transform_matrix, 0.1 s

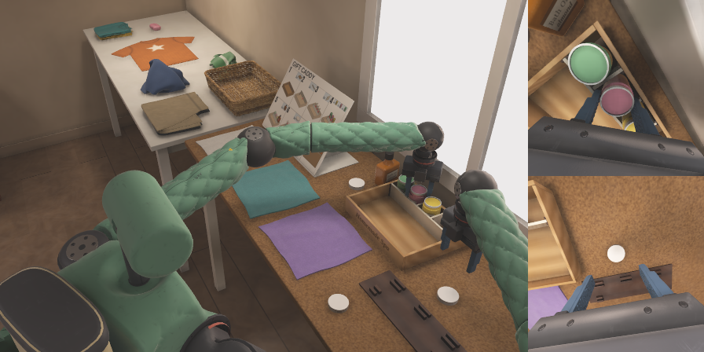R 677 -430 153, 0 0 -100, -40 -92 0, 79. L 947 -202 72, 0 0 -100, 28 -96 0, 53. Base. Camera -282 -662 1057, 60 54 -59, 65 -76 -4
right matrix: 0.918 -0.397 -0.001 0.677 -0.397 -0.918 0.000 -0.430 -0.001 0.000 -1.000 0.153; gripper: 0.079
left matrix: 0.959 0.284 0.003 0.947 0.284 -0.959 -0.002 -0.202 0.002 0.003 -1.000 0.072; gripper: 0.053
base: 0.000 0.000 0.000

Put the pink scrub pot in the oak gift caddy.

right matrix: 0.918 -0.397 -0.001 0.677 -0.397 -0.918 0.001 -0.430 -0.001 0.000 -1.000 0.153
left matrix: 0.959 0.284 0.002 0.947 0.284 -0.959 0.000 -0.202 0.002 0.000 -1.000 0.073; gripper: 0.068
